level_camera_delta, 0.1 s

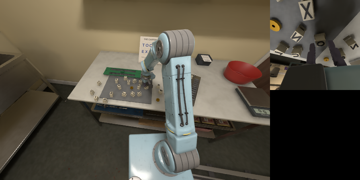R 83 589 531, 0 100 0, 87 0 50, 33. Base. Camera 1449, 0 78 63, 100 0 0

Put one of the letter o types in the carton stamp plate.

R501518500500500500500 B500500500
